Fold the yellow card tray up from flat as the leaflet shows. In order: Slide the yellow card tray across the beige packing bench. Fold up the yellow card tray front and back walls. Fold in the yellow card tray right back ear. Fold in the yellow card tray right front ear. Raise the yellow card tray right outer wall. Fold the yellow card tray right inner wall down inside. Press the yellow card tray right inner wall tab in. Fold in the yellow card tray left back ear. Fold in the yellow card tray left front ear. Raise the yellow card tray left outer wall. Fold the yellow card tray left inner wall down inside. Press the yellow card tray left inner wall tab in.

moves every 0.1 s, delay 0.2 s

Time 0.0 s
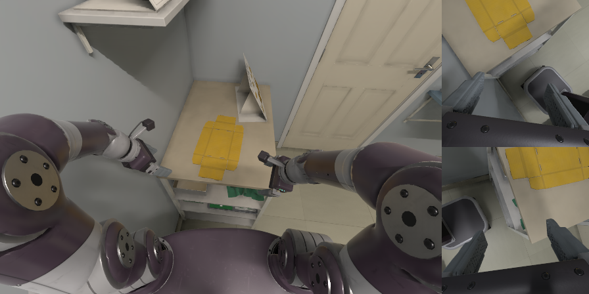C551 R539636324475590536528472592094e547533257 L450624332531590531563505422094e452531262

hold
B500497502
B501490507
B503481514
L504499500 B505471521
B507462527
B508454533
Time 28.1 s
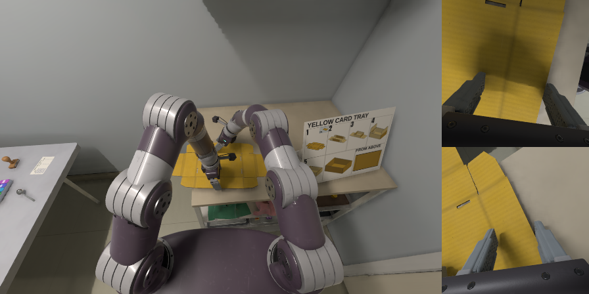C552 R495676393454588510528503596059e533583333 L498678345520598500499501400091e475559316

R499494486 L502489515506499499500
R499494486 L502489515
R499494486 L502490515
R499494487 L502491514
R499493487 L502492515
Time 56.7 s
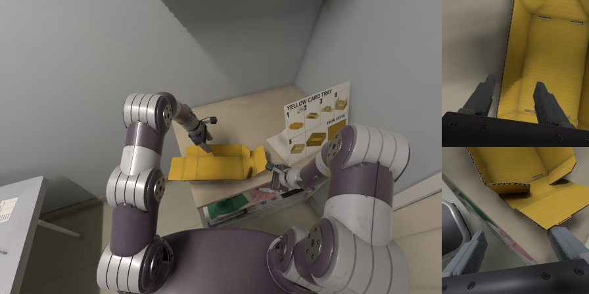C552 R549670342464582545528464589094e560558292 L488665383540591508500509400060e459566326

hold
R493500501500502500500e495499503 L505512503
R486500503501504499500e490499504 L511525506500499500500
R483500505501504499500e488499504 L513530507
R484500504500503500500e489499504 L512527505500499499466
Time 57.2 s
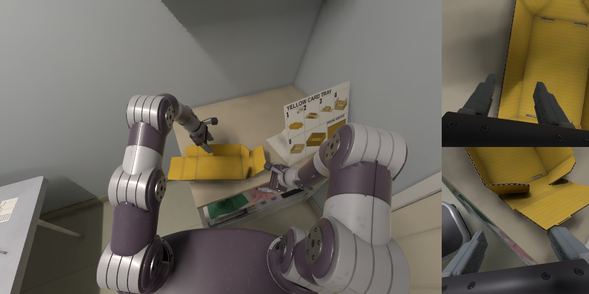C552 R546671343466582546531463588094e558558293 L490670385540591508500509400060e461571329

R490499501500502500500 L507515501498499499500
L502504496495500500461
L500502491
L501508488499500500492
L501508484499500500493
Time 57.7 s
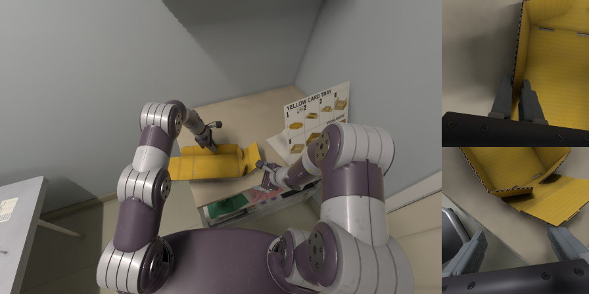C551 R542670345468582547534463587094e555558295 L493675385541591504501504400011e462576332

R498500500 L500510485
R488497499499504501500e492497499 L500510488
R477495498498508501500e483493499 Le502502501
R472496498498508500500e479495497 L500509496500500500493
R472497501499505499500e480498496 L500509497
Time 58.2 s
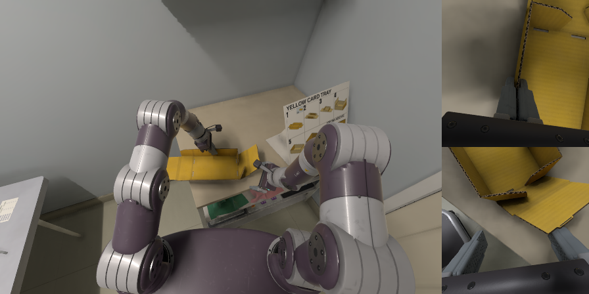C551 R535670344471583548541465585094e551557294 L493676380541591504501504400007e462574330

R480495512499502498500e486498501
R489494523499500498500e492497510
R494493523500498498500
R496493517502497498500
R498495509
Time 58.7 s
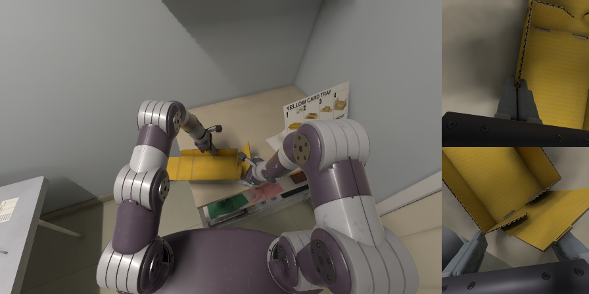C551 R527668351475584548541465584094e544556296 L493677381541591505502504400006e463574331

hold
hold
hold
hold
Re501502494
Re502506488 Le501507501
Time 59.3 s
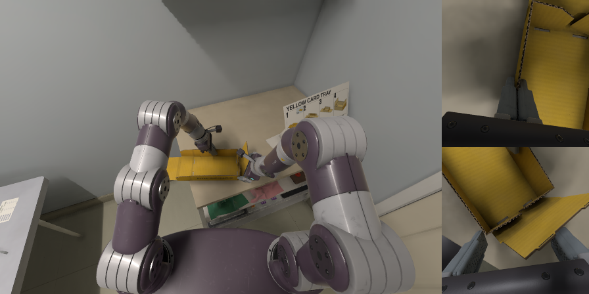C551 R527667354475584548540463584094e544556296 L493677381541591505502504400006e462574331

R498499501e501506488 Le501506503
R489498505502497498500 L501509496499500498500
R478496508503494496500 L501509496499500495500
R474497507502491494500 L501508496499500493500
R474498504500489493500 L501508496499500493500
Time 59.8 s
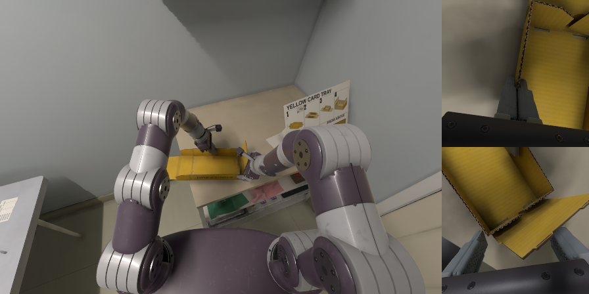C551 R524665355475584549536461585094e542557292 L493675381542591505502504400006e462573331

R475501502495491495500 L501508496499500493500
R475504502490494496500 L501508496499500493500
R481504502489496497500 L501508497499500495500
R488504500490499499500
R492503500491500500500
